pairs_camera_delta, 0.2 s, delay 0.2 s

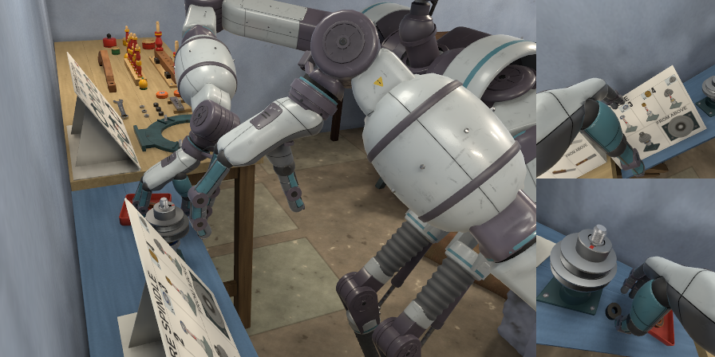R -234 89 1123, -4 87 49, -98 5 -17, 49, tips 21 23 153, 34 93 155, 9 93 155. L -25 45 683, -4 88 48, 92 -15 35, 119, tips 22 14 152, 30 -130 154, 6 -130 154. Base. Camera 703, 4 -87 -48

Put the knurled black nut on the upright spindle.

R: position x=+0 y=+7 z=+3 rotation rx=-0.2 ry=-1.6 rz=-0.4 thumb thumb_x=+0 thumb_y=+0 thumb_z=+0 index index_x=+0 index_y=-1 index_z=+0 middle middle_x=+0 middle_y=+0 middle_z=+0 | L: position x=+1 y=+1 z=-1
